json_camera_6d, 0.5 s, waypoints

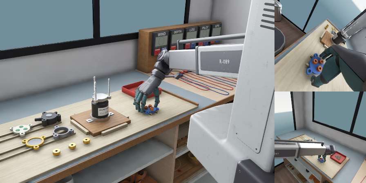R 50 70 1263, -3 93 38, -77 22 -60, 71, tips 15 5 122, 21 91 122, 4 91 123, -12 91 119, -28 93 103. Base. Camera 572, 3 -92 -38
{"arm": {"position": [0.050, 0.070, 1.263], "rotation": [0.636, 0.308, -0.707, -0.771, 0.220, -0.598], "gripper": 0.071, "thumb": [0.015, 0.005, 0.122], "index": [0.021, 0.091, 0.122], "middle": [0.004, 0.091, 0.123], "ring": [-0.012, 0.091, 0.119], "little": [-0.028, 0.093, 0.103]}, "base": [0.000, 0.000, 0.000]}

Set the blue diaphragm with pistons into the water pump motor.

{"arm": {"position": [0.050, 0.074, 1.265], "rotation": [0.636, 0.309, -0.707, -0.771, 0.220, -0.598], "gripper": 0.069, "thumb": [0.015, 0.005, 0.122], "index": [0.021, 0.090, 0.122], "middle": [0.004, 0.089, 0.123], "ring": [-0.012, 0.091, 0.119], "little": [-0.028, 0.090, 0.104]}, "base": [0.000, 0.000, 0.000]}
